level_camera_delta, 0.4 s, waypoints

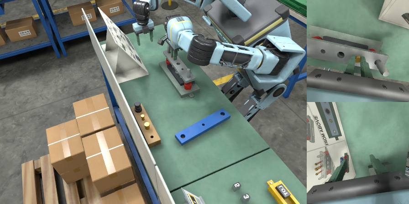R -107 837 1244, 1 100 1, 92 -1 39, 70. L 54 842 1088, -1 100 1, -39 -1 92, 17. Base. Camera 1811, -5 74 67, 100 7 0

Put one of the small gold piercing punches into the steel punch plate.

R500500500 L500503500500500500484 B500500500
